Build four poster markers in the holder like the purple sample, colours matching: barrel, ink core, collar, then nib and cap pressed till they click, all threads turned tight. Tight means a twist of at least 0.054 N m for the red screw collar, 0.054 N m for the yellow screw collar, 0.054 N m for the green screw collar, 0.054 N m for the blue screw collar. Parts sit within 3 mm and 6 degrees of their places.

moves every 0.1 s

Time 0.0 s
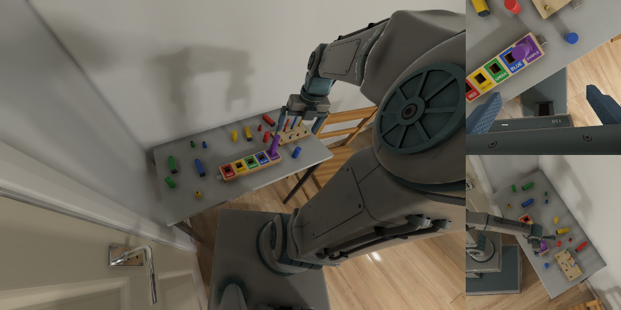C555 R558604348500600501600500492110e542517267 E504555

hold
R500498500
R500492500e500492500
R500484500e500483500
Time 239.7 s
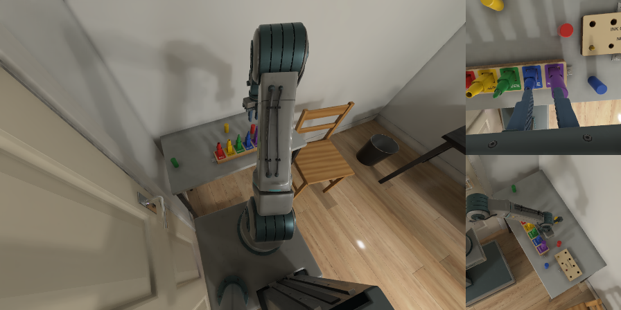C555 R531644407500600500592500539026e524537335 E481555

R546527535
R543535533
R538542529
R528549521
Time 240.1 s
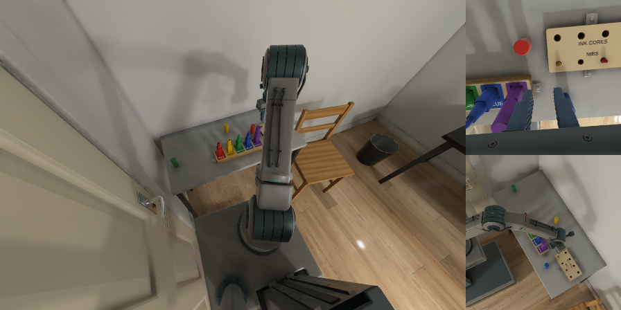C556 R549657420500600499592500539026e533552349 E481555

R518551513
R508544506
R502531502
R500516500
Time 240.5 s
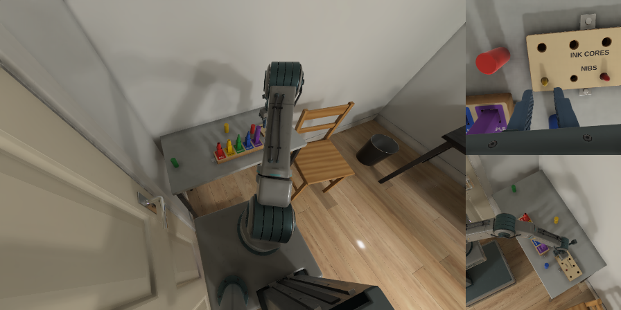C556 R553675424500600500592500539026e537564357 E481555

hold
hold
hold
R501511500
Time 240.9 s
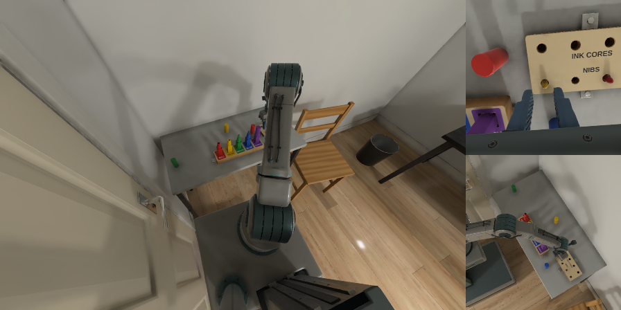C555 R554677424500600500592500539026e537564358 E481555

R502522500
R501526500
R500521501
R500512500
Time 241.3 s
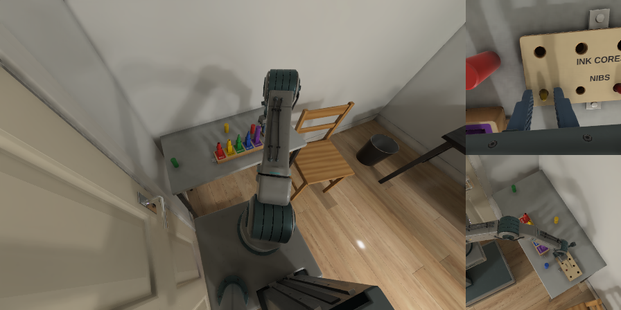C556 R554685424500600500592500539026e538570360 E481555

hold
hold
R500500499500500500474
hold
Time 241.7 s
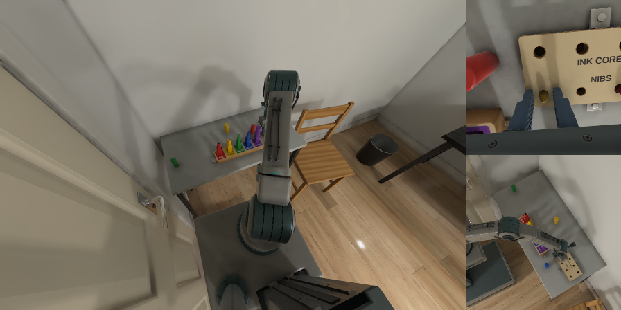C555 R554686424500600500592500539025e538571361 E481555

hold
hold
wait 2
R500489500
R500476500
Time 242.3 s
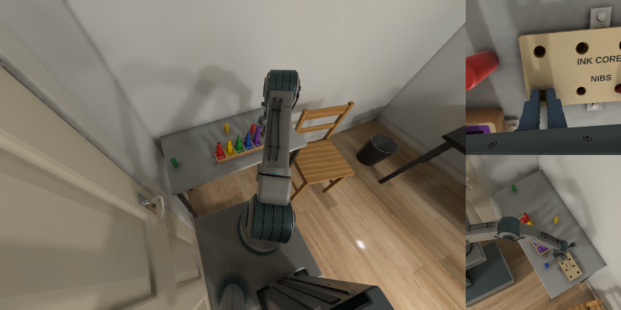C556 R554685424500600500592500539008e538570360 E481555

R500458501
R499446500
R495438498
R488438492
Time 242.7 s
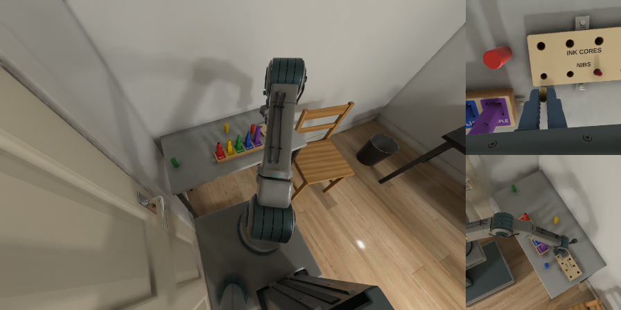C556 R554668424500600500592500539008e536558353 E481555

R474448483
R461461474
R451475467
R447485464
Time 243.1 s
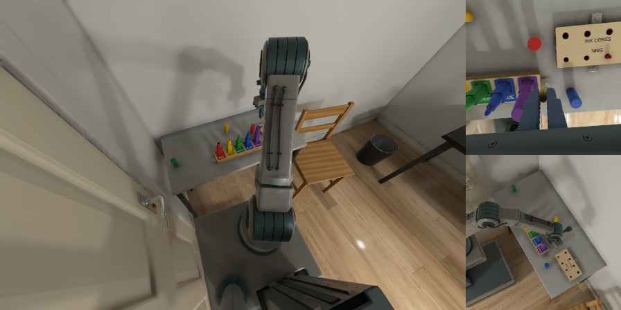C555 R539647414500600501592500539008e528543341 E481555

R446492463
R446495463
R445497463
R445499463
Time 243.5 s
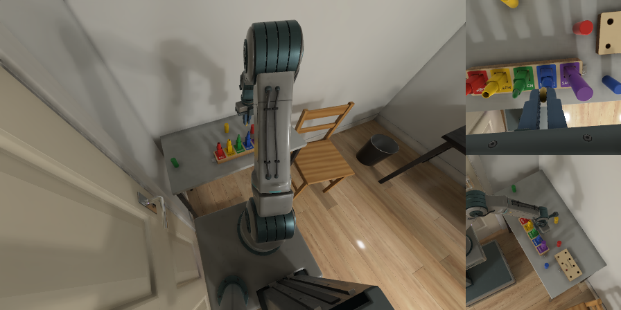C555 R516645399500600500592500539008e518534330 E481555

R448504465
R453511468
R468518478
R483521489
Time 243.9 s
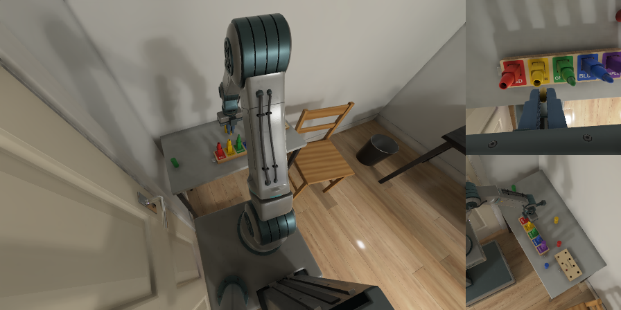C555 R499648387500600500592500539008e511531324 E481555

R495514497500500500500
R499505499
hold
hold
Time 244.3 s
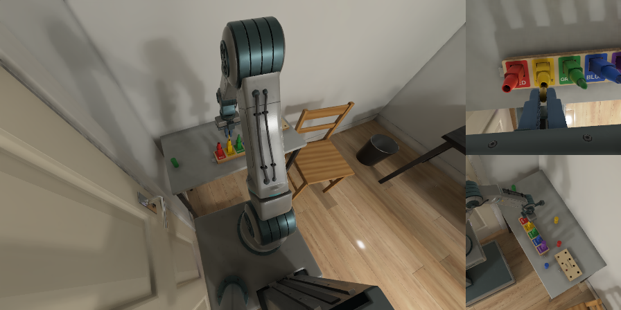C555 R496653385500600500592500539008e510532326 E481555

hold
hold
R501504500
R501509500499500501500
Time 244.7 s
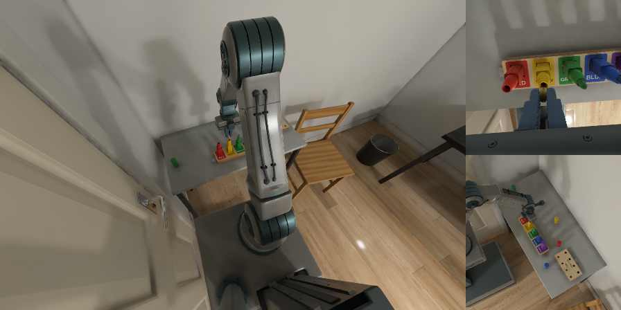C555 R496653386500600500592500539008e510532326 E481555

R500512500
R500510500
R500506500
hold
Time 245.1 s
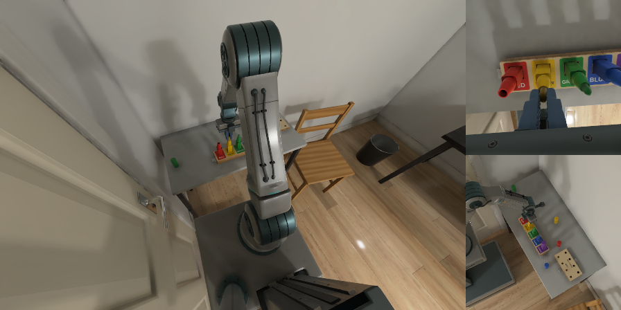C555 R496657385500600499592501539008e509534329 E481555

hold
hold
R500503500
R500507500
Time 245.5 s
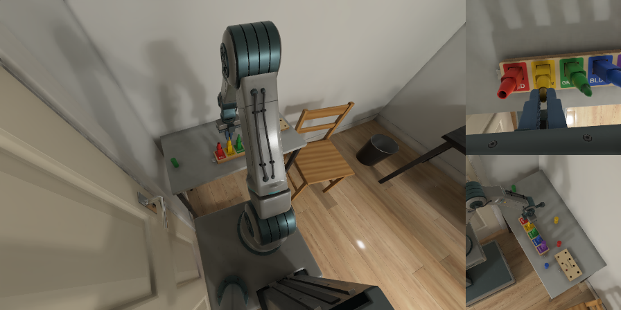C555 R496658386500600499592501539008e509535329 E481555

R500509500
R500508500
R500510499
R500512499500500500500
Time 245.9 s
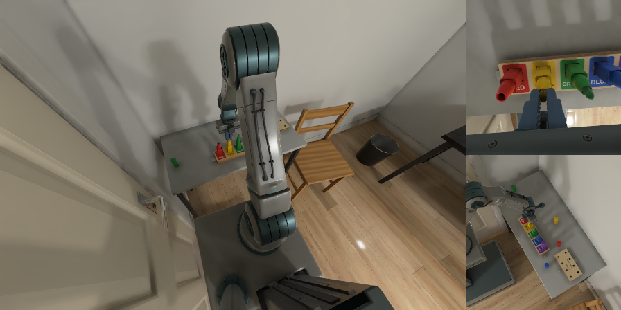C555 R496659386499600500592501539008e509535331 E481555

hold
hold
hold
R500504500
R500498500
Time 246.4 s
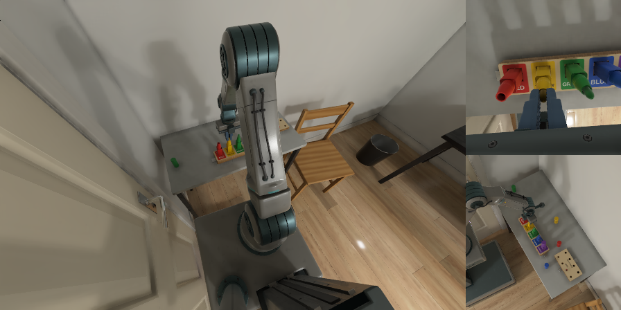C555 R496659386499600500592500539008e509535330 E481555

R500496501
hold
hold
hold
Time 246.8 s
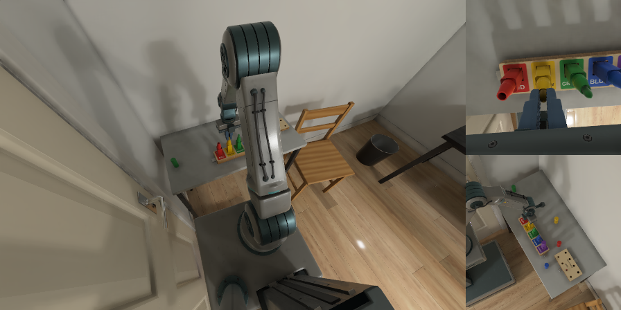C556 R496658386499600500592501539008e509535329 E481555

R500502499e496500500
R501503499500500500514
R500503499
hold
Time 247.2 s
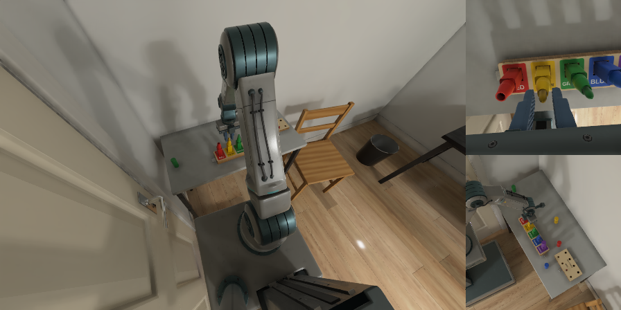C556 R496659386499600500592501539022e508535330 E481555

hold
hold
hold
R501489500
R502476501500500500504
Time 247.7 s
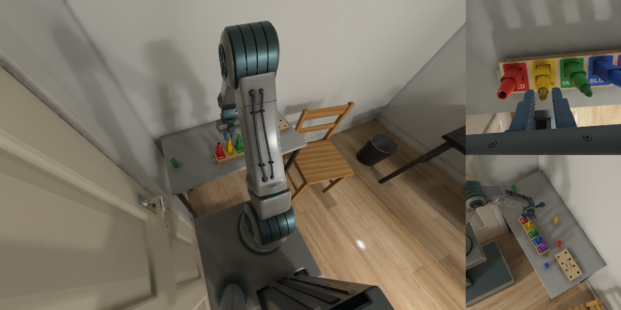C556 R496658385499600500592501539022e509535329 E481555

R507459505
R516453511
R534464521
R549483529
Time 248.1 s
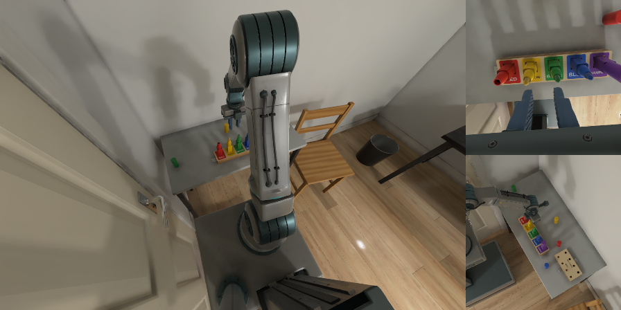C555 R506641392499600500592501539026e514529323 E481555

R556502534
R556512535
R556518533
R556519533
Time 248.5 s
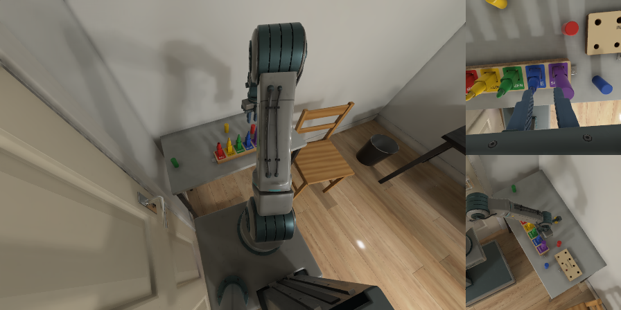C555 R526644404499600499592501539026e522536333 E481555

R556520534
R555519534
R555519533
R555520533
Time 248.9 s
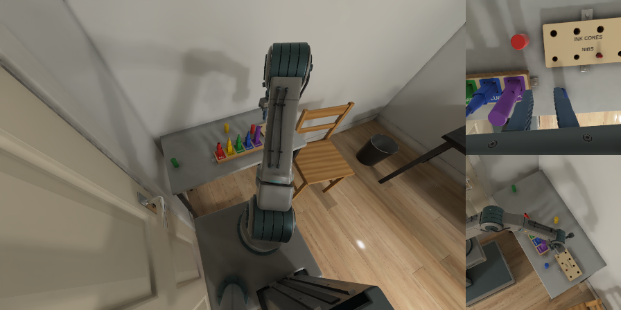C555 R552653419499600499592501539026e533548346 E481555

R554524532
R551528531
R544536527
R536542522
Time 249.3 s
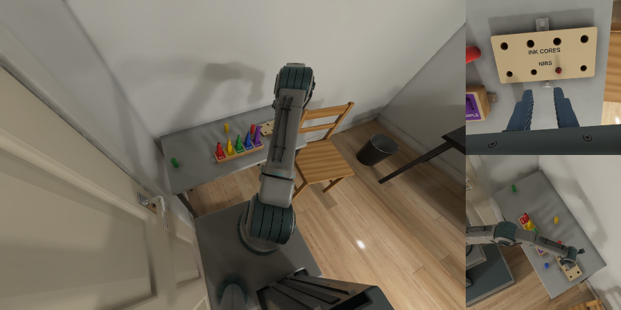C555 R572666431499600499592501539026e545566357 E481555

R522540513
R510531506501500499500
R502516502
hold
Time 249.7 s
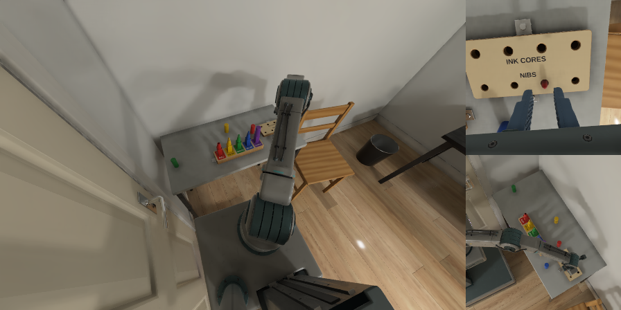C556 R577677434500600500592500539026e550578362 E481555

hold
hold
R500511499
R501522499
R501527499
